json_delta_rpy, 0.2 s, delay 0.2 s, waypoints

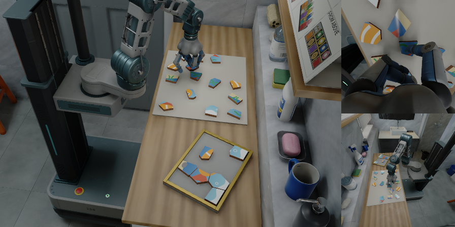R 419 211 71, 0 0 -100, 63 -78 0, 0, tips 0 22 127, 41 0 158, 0 -18 94, -41 0 158. Base. Camera 537 -1071 1047, -11 70 -71, 99 17 2

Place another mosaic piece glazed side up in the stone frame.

{"arm": {"position": {"x": -36.5, "y": 114.3, "z": -7.2}, "rotation": {"roll": 0.2, "pitch": -0.2, "yaw": 2.7}, "thumb": {"thumb_x": 0.0, "thumb_y": 5.8, "thumb_z": -6.3}, "index": {"index_x": -0.6, "index_y": 0.0, "index_z": 0.9}, "middle": {"middle_x": 0.0, "middle_y": -4.9, "middle_z": -0.9}, "ring": {"ring_x": 0.6, "ring_y": 0.0, "ring_z": 0.9}}, "base": {"forward": 0.1, "left": 0.0, "turn_left": 0.0}}
